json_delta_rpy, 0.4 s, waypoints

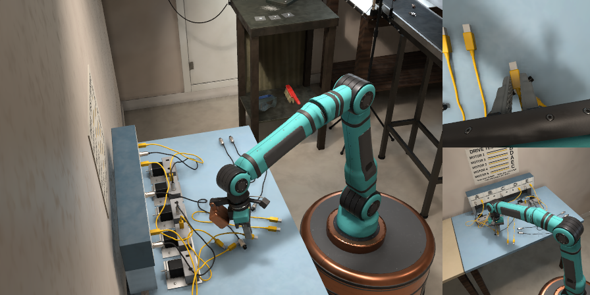R 667 257 52, -17 12 -98, 38 93 5, 14. Base. Camera 1072 1379 1283, -22 -77 -59, -95 31 -4

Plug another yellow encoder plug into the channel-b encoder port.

{"arm": {"position": {"x": 22.8, "y": -10.9, "z": 63.2}, "rotation": {"roll": -1.2, "pitch": -13.9, "yaw": 28.5}, "grip": 0.00}, "base": {"forward": 0.1, "left": 0.0, "turn_left": 0.0}}
